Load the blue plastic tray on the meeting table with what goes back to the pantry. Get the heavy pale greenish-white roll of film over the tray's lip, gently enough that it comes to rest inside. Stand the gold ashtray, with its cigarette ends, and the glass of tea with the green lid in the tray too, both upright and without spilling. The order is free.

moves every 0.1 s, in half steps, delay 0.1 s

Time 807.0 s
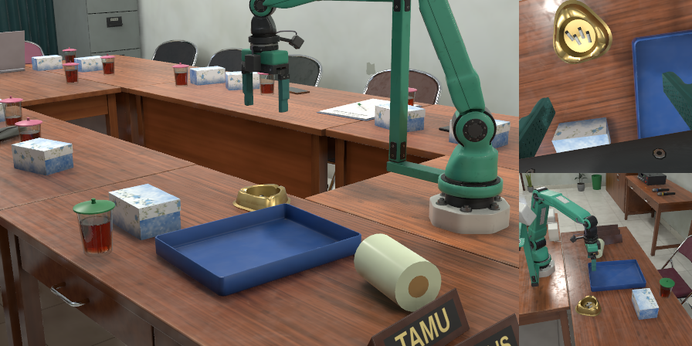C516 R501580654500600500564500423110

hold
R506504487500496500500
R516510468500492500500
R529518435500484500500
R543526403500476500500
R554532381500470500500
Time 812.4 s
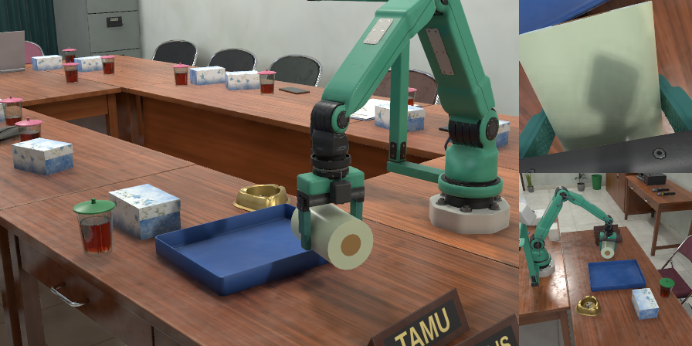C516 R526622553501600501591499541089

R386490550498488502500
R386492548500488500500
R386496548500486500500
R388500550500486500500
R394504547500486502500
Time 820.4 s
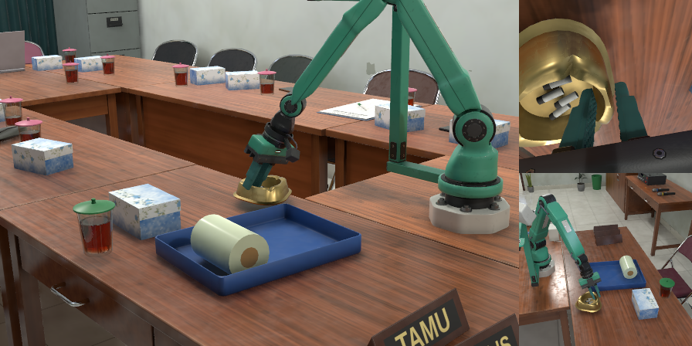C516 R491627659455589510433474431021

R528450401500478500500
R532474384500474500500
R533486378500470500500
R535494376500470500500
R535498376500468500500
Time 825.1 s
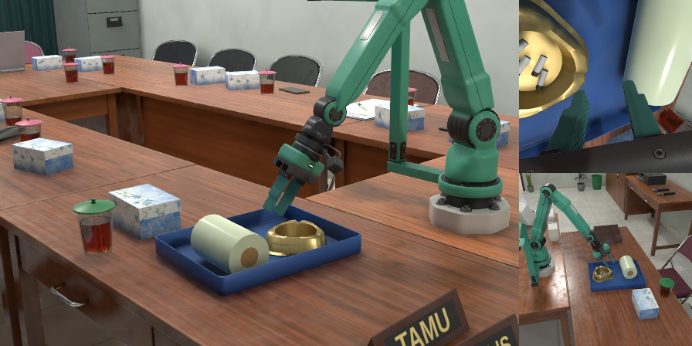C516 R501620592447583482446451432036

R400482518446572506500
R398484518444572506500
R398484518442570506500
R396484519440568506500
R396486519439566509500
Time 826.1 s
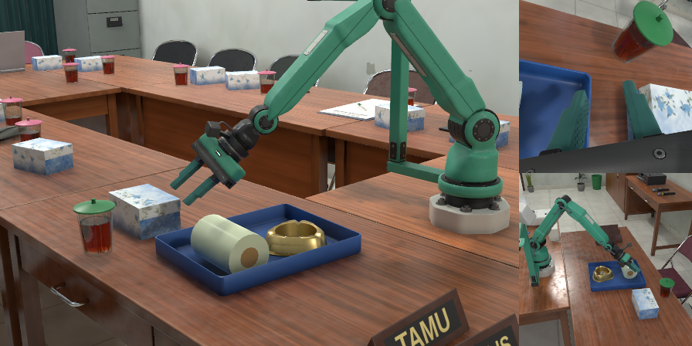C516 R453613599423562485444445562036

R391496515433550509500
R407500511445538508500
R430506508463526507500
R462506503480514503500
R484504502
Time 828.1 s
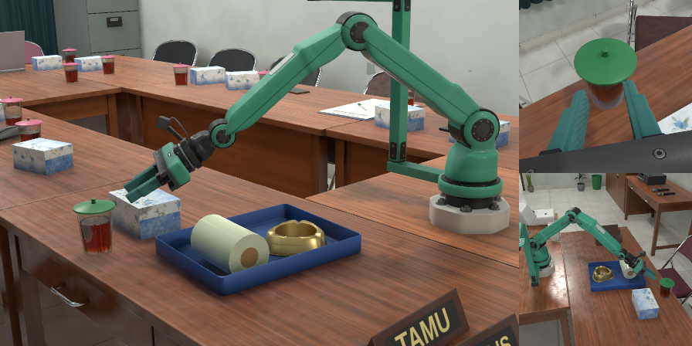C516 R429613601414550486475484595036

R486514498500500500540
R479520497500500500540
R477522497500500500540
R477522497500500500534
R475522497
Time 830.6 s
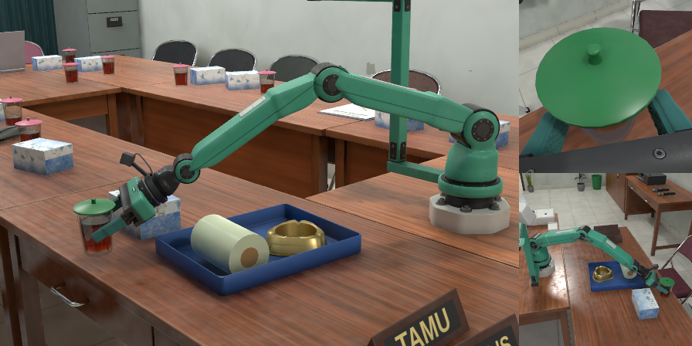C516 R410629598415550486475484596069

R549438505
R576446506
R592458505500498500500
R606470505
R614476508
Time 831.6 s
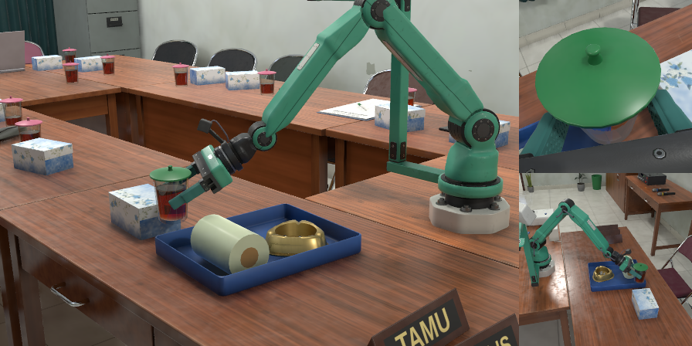C516 R452615602415550485474484595069

R628498508500498500500
R622504507
R610508507500498500500
R583516504
R555520502500498500500
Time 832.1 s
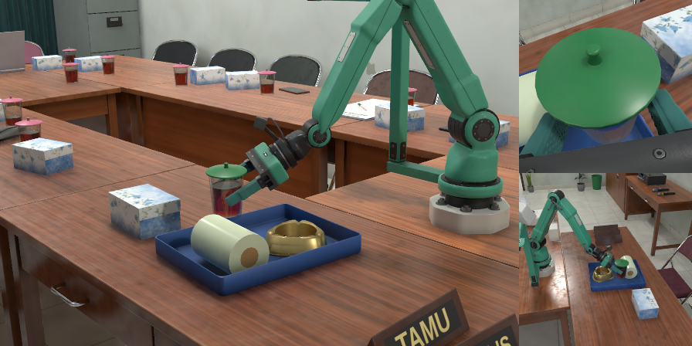C516 R480615604415550483472484595069

R529516502
hold
hold
hold
R500516500
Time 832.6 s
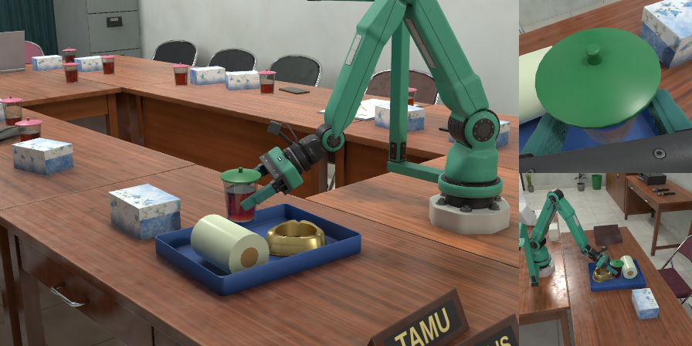C516 R485618605415550483471484594069

R500532500
R502548500
R502552500
R502544500
R500532500
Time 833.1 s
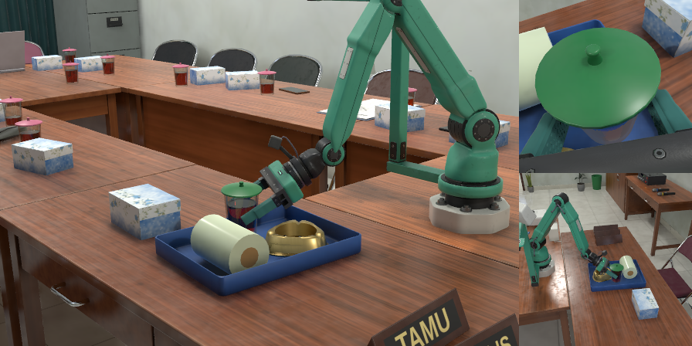C516 R485626605415550483471484594069

hold
R500506500
hold
hold
R500502500502500500540
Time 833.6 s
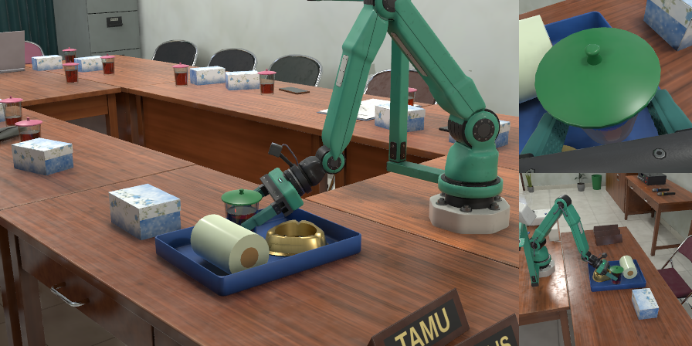C516 R485629605415550483471484595069

R500502500502500500540
R500502500500500500538
hold
hold
hold
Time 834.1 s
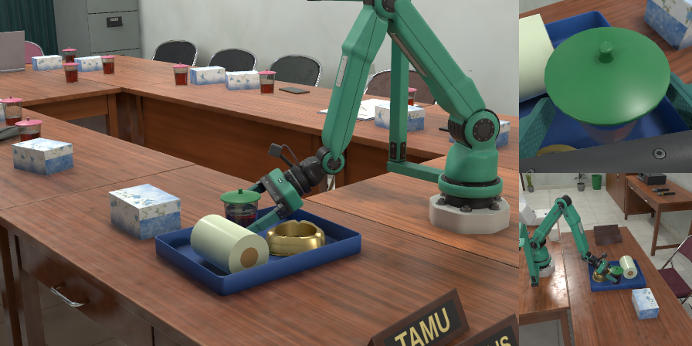C516 R485629605415550483471484594110

R508494503
R525486505
R544470508
R560456512
R560434512
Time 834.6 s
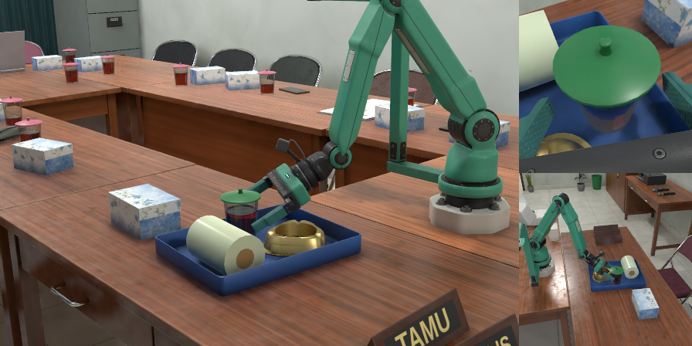C516 R490626606415550483471484594110

R550410509
R531390506
R519378503
R512374502
R510374503
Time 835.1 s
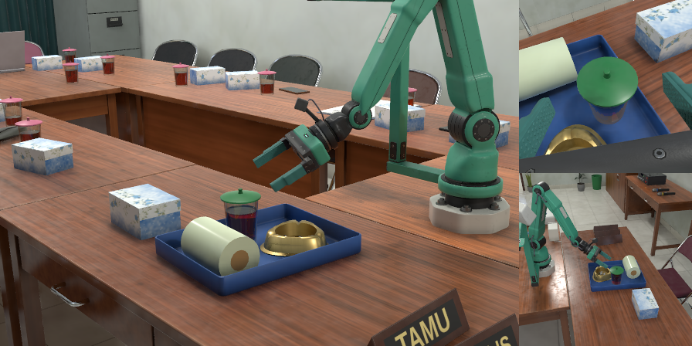C516 R499601608415550483471484594110

R510390503
R508414501
R504444499
R502472500
R500490500
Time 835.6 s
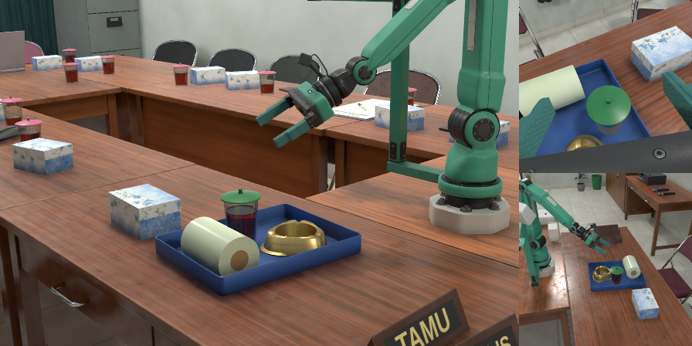C516 R501583608415550483471484594110

hold
hold
hold
hold
hold
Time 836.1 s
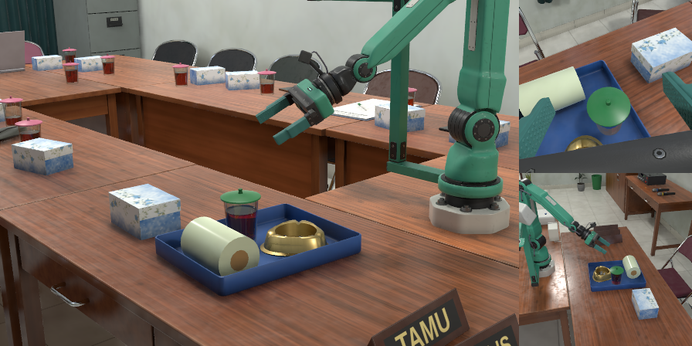C516 R501582608415550483471484594110

hold
hold
hold
hold
hold
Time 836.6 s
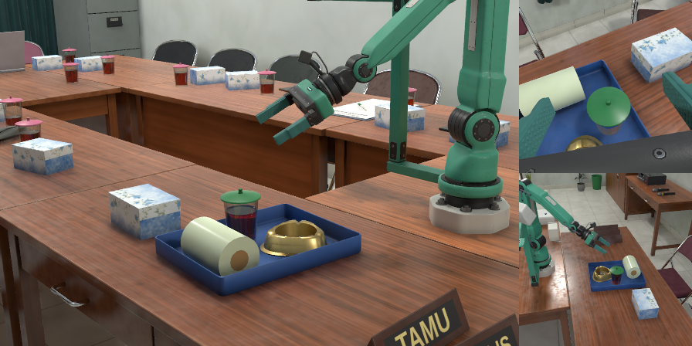C516 R501583608415550483471484594110

hold
hold
hold
hold
hold
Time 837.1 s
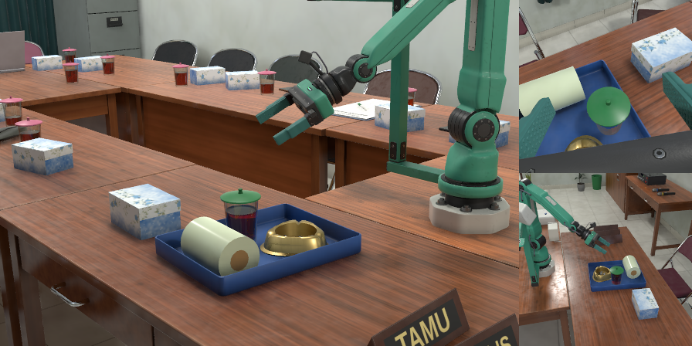C516 R501583608415550483471484594110

done
